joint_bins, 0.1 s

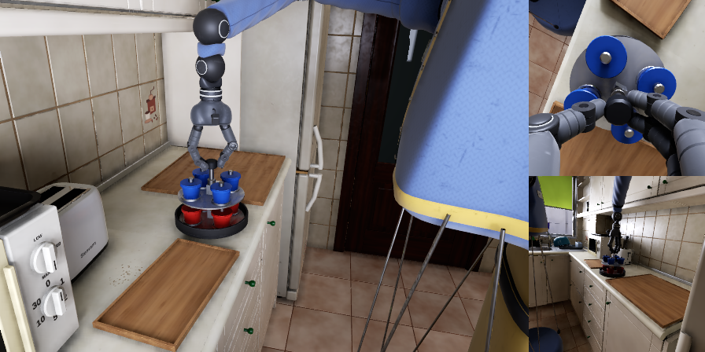R joints 103 31 -115 114 -69 3 136, 673 -113 1091, -1 0 -100, 81 58 0, 24, tips 0 -24 176, 15 22 177, -15 23 178. Torso joints 903. Base. Camera 156 759 1462, 35 -86 -38, -92 -39 4

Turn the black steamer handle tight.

128 128 128 129 129 126 125 16 128 120 131 128 134 130 128 134 130 128 128 128 128
